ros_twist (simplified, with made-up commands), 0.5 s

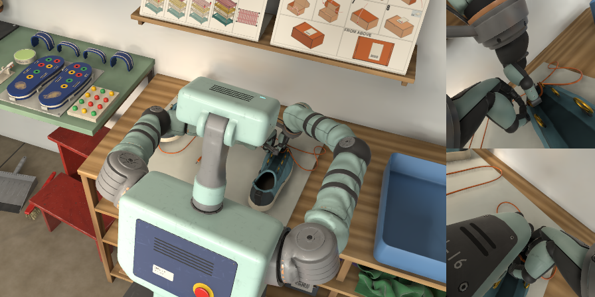R 627 -1 71, -38 16 -91, 93 6 -37, 5, tips 15 26 91, 15 52 92, 5 36 61. L 628 25 77, 20 -12 -97, -98 0 -20, 0, tips 15 -32 90, 16 -43 92, 5 -38 53. Base. Camera -447 -247 1123, 66 28 -70, 43 -90 5

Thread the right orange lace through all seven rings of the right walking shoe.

right_twist: {linear: {x: 0.000, y: -0.006, z: 0.002}, angular: {x: -0.01, y: 0.00, z: 0.00}}
right_gripper: {position: 0.006}
right_thumb: {thumb_x: -0.002, thumb_y: 0.001, thumb_z: 0.000}
right_index: {index_x: 0.000, index_y: 0.000, index_z: 0.000}
right_middle: {middle_x: 0.000, middle_y: 0.000, middle_z: 0.002}
left_twist: {linear: {x: -0.002, y: 0.014, z: 0.002}, angular: {x: -0.01, y: 0.00, z: 0.00}}
left_gripper: {position: 0.000}
left_thumb: {thumb_x: 0.000, thumb_y: 0.000, thumb_z: 0.000}
left_index: {index_x: 0.000, index_y: 0.000, index_z: 0.000}
left_middle: {middle_x: 0.000, middle_y: 0.000, middle_z: 0.000}
cmd_vel: {linear: {x: 0.000, y: 0.000}, angular: {z: 0.000}}
